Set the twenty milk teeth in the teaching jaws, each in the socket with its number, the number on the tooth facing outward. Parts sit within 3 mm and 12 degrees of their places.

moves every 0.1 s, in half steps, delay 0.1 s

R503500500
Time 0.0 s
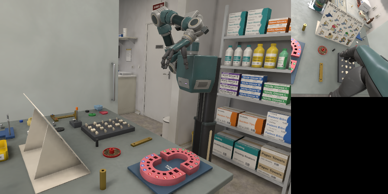C512 R542507482500600500404500471096t515488623i521606624m504606625r487607622l472604602e526434559

Rm500498500
Ri498500500m500481499r500489501l500498501
Ri496500500m500456485r500458494l502476507
Ri495500500m502444462r502436467l506446496
Rm502457456r503447447l507438468
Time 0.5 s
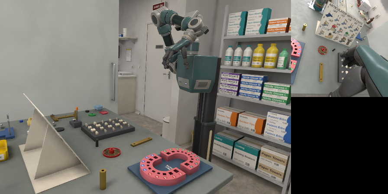C512 R542507482500600500404500471081t515488623i518606624m504563611r488565615l474579609e526434559

Ri498500500m502481467r502475452l504460454
Rm501495486
Rm500498493l501500485
Ri499499500m500500495r500500498l501500494
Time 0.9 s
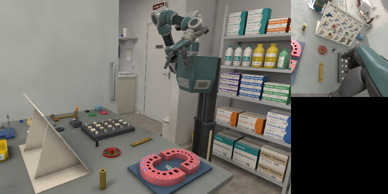C512 R542507482500600500404500471071t515488623i516605624m506543578r490540567l478539564e526434559

R503498500t500506501i499494501l501500496
R503496500t500511501i500489501
Rt500512501i500486501
Rt500513500i500487500
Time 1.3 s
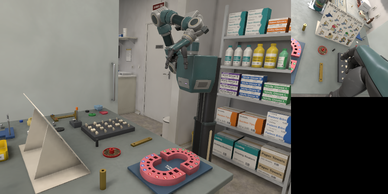C512 R542507482500600500404500471054t515499624i515592625m506544574r490540567l479539560e526434559

Rt500513500i500487500
Rt500513500i500488500
Rt500514500i500487500
Rt500512500i500488500
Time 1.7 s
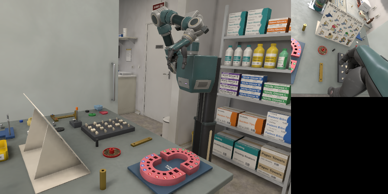C512 R542506482500600500404500471030t515515624i515576625m506544574r490540567l479539560e526434559

Rt500510500i500495500
R506500500t500507500i500495500
Rt500502499i500494499r500500499
Rt501514496i502480495m500500498r500500497l500500498
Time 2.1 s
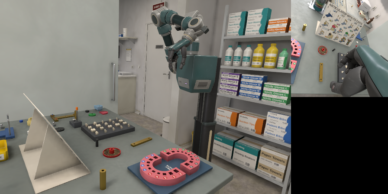C512 R542507482500600500404500471018t515523624i515569625m506544574r490540566l479539560e527434559

Rt500501500i500498500m500500501r500501500l501500500
Rt501511498i501492498m500500499r500501499l500500499
R503498500t499494502i498510503m500500502r500500501l500500501
R503490500i499507501e500492500
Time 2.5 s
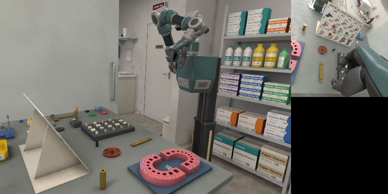C512 R542506482500600500404500471010t515529623i516564625m506544574r490540565l478539559e527434559

R503478500m500500501r500500501e500478500
R503464500e500464500
R503454500e501456501
R503446500e500454503
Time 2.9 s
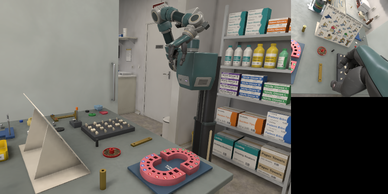C512 R542498482500600500404500471018t515524624i515570625m506544574r490540566l478539560e527428560

R503448500e499456501
R503454500e500458500
R501458499e500458500
R503458500e500458500
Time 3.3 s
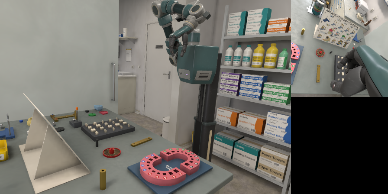C512 R542489482500600500404500471018t515524624i515570625m506544574r490540566l478539560e527419560

R503458500e500458500
R503458500e500458500
R503458500e500458500
R503460500e499458499
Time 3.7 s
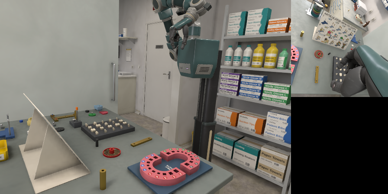C512 R542480482500600500404500471018t515524624i515570625m506544574r490540566l478539560e527410560

R503460500e499458499
R503466500e500458497
R503478500e500466494
hold
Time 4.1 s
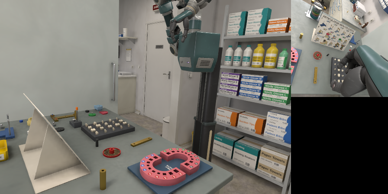C512 R542473482500600500404500471018t515524624i515570625m506544574r490540566l478539560e527402559

hold
hold
hold
hold
hold
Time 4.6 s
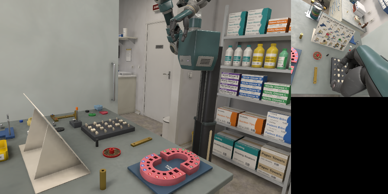C512 R542474482500600500404500471018t515524624i515570625m506544574r490540566l478539560e527401559

R506502500497502497500
R509506497496504490500
R511512495492510480500e487506507
R514514492488516473500e484506509
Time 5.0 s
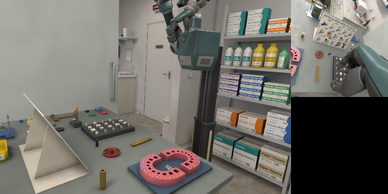C512 R544475481507600497404506474018t515524624i515570625m506544574r490540566l478539560e525402560

R519516488483520464500e476510512
R523518487480526456500e467514515
R526518484479534446500e463516516
R529512478478542436500e458520520
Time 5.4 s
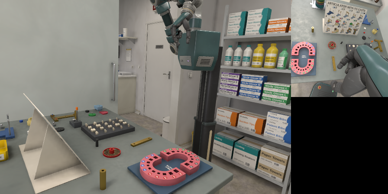C512 R549478478535591479406534489018t515524624i515570625m506544574r490540566l478539560e519405562

R528504474477548429500e454524521
R525496468478556422500e450530525
R515488464480566414500e447534525
R503480459483574406500e444540528
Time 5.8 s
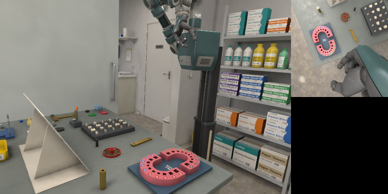C512 R554476469563550440447583515018t515524624i515570625m506544574r490540566l478539560e509410567

R487472457488580399500e444544531
R466468455491586394500
R442468456495590389500
R416474458498592384500
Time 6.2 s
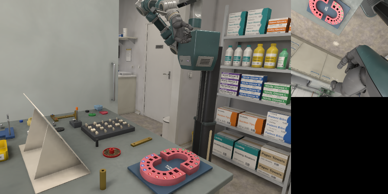C512 R543468458533505406532593516018t515524624i515570625m506544574r490540566l478539560e498419574

R391486466502594380500
R369504478504596376500
R353526493504598376500
R345548511502598377500
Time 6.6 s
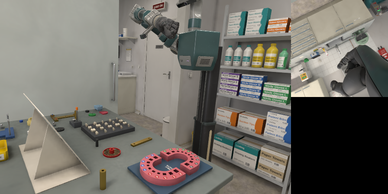C512 R512471455465508407589533469018t515524624i515570625m506544574r490540566l478539560e489432582

R343570529501598381500e466566543
R346592549499598385500e473562542
R358610568499596391500e479560542
R373624584499596400500e482562542
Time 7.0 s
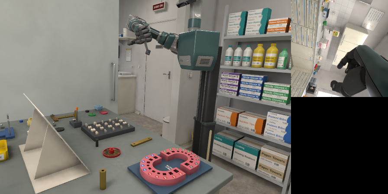C512 R479493469435552445546470417018t515524624i515570625m506544574r490540566l478539560e483445591

R394632597498596411500e486558538
R416634609500594421500e490554534
R437628614501590431500e493550534
R457620618502586441500e496544534
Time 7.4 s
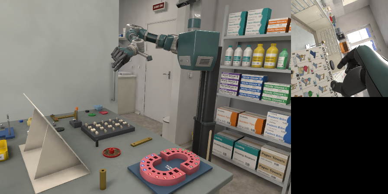C512 R462523494451586484466464413018t515524624i515570625m506544574r490540566l478539560e481457599

R474610615503580451500e499540528
R488598607504572461500e501534521
R497582596507562469500e501526521
R505566584508552476500e501522518
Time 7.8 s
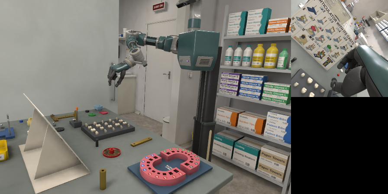C512 R461543518475597505421482441018t515524624i515570625m506544574r490540566l478539560e481465605

R508550570506542483500e502520517
R508536553506532489500e502518511
R509524536506522492500e501510507
R508512517504512496500
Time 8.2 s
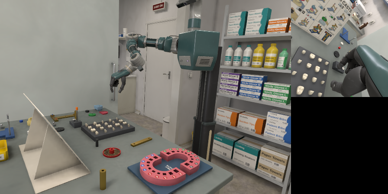C512 R463550529485598513409491459018t515524624i515570625m506544574r490540566l478539560e481469607

R504504504501504499500
hold
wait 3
R503498497
R504496496
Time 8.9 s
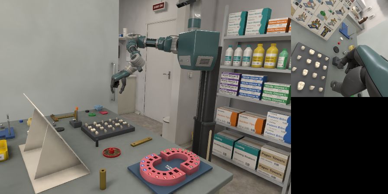C512 R463551529485598513409491460018t515524624i515570625m506544574r490540566l478539560e481469607

hold
R503498497
hold
hold
B501500502
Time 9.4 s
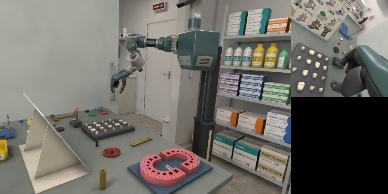C512 R463550529485598513409491460018t515524624i515570625m506544574r490540566l478539560e481469607

B507499511
B518497527
B530496544
B539496558
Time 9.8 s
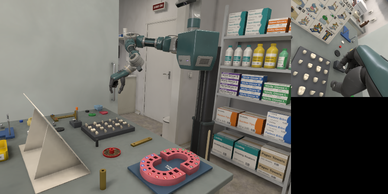C512 R459550520484598512412491454018t515524624i515570625m506544574r490540566l478539560e471469599

B544496566
B546496569
B544496566
B539496559
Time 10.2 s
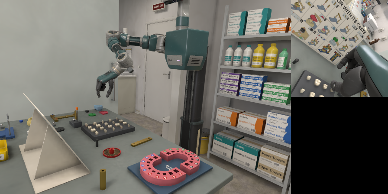C512 R446551486482598509424492436018t515524624i515570625m506544574r490540566l478539560e445469570

B531496547
B521497532
B510499515
hold
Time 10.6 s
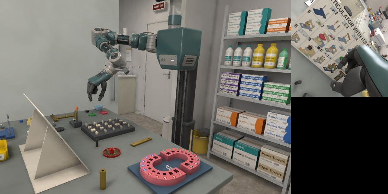C512 R444550473481598507429492430018t515524624i515570625m506544574r490540566l478539560e433469553

hold
hold
hold
hold
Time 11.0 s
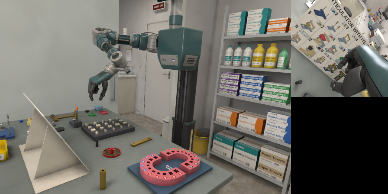C512 R445550474481598507429491430018t515524624i515570625m506544574r490540566l478539560e434469554

hold
hold
hold
R502494484502500496500
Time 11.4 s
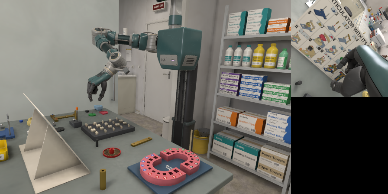C512 R444550474481598507429492430018t515524624i515570625m506544574r490540566l478539560e434469554

R497488465505500490500
R492478428508498479500
R490466399509494472500
R492452378507486466500
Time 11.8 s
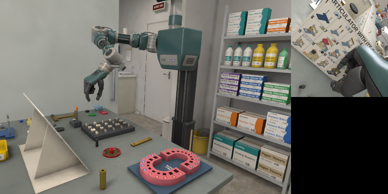C512 R443545458497599513431507428018t515524624i515570625m506544574r490540566l478539560e435466546

R497444374502478468500
R502440385498468472500e516492441
R507442403492460477500
R509448428488452484500
